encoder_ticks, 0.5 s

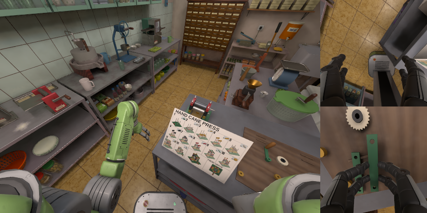R joints 84 51 26 16 37 -112 1, 146 -805 50, 0 0 -100, 67 -75 0, 14, tips 18 -15 146, 18 15 146, -18 16 146, -18 -14 146. L joints -8 -36 96 54 117 151 -145, 434 148 88, 0 0 -100, 0 -100 0, 126, tips 18 74 147, 18 -74 147, -18 -74 147, -18 74 147. Torso joints 671. Base. Camera 112 -2 699, 69 1 -72, 1 -100 0
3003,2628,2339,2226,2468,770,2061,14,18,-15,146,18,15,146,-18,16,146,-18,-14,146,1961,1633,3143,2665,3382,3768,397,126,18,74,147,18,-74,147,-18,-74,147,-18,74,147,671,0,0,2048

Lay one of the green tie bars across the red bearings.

2999,2611,2370,2223,2477,751,2074,0,18,16,126,18,-30,114,-18,-28,116,-18,29,115,1962,1633,3143,2665,3383,3768,397,126,18,74,147,18,-74,147,-18,-74,147,-18,74,147,671,0,0,2048
